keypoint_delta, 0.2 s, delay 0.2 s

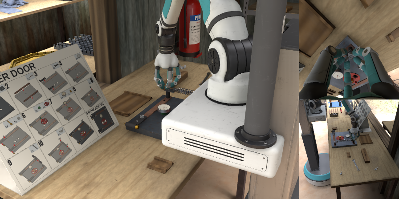R 57 610 1382, 0 100 0, 77 0 -63, 25, tips 0 -21 147, 23 -2 147, 12 17 146, -16 12 146, -20 -7 146. Base. Camera 704, -1 44 90, 100 3 0

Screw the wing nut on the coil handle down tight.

R500481500504499496497499502t500500500i501506499m500499501r499496499l500500500 B500500500
